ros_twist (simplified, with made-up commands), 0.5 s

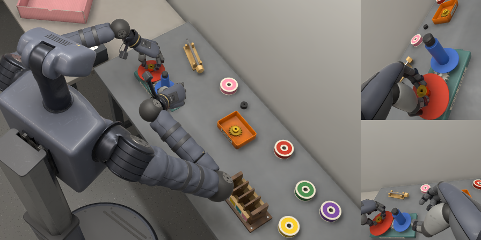R 453 -43 238, 41 60 -69, 83 -55 1, 22, tips 15 21 124, 15 72 125, 6 43 74, -10 40 66, -21 39 60. L 573 147 87, 0 0 -100, -59 81 0, 20, tips 14 -29 124, 23 -64 125, 6 -65 125, -10 -43 56, -22 -42 51. Base. Camera -386 -749 1732, 43 33 -84, 62 -79 0

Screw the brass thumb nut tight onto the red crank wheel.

right_twist: {linear: {x: 0.000, y: -0.001, z: 0.001}, angular: {x: 0.00, y: 0.00, z: 0.00}}
right_gripper: {position: 0.022}
right_thumb: {thumb_x: 0.000, thumb_y: 0.000, thumb_z: 0.000}
right_index: {index_x: 0.000, index_y: 0.000, index_z: 0.000}
right_middle: {middle_x: 0.000, middle_y: 0.000, middle_z: 0.000}
right_ring: {ring_x: 0.000, ring_y: 0.000, ring_z: 0.000}
right_little: {little_x: 0.000, little_y: 0.000, little_z: 0.000}
left_twist: {linear: {x: 0.000, y: 0.000, z: 0.008}, angular: {x: -0.01, y: -0.01, z: -0.84}}
left_gripper: {position: 0.005}
left_thumb: {thumb_x: 0.000, thumb_y: 0.000, thumb_z: 0.000}
left_index: {index_x: 0.000, index_y: 0.000, index_z: 0.000}
left_middle: {middle_x: 0.000, middle_y: 0.000, middle_z: 0.000}
left_ring: {ring_x: 0.000, ring_y: 0.000, ring_z: 0.000}
left_little: {little_x: 0.000, little_y: 0.000, little_z: 0.000}
cmd_vel: {linear: {x: 0.000, y: 0.000}, angular: {z: 0.000}}
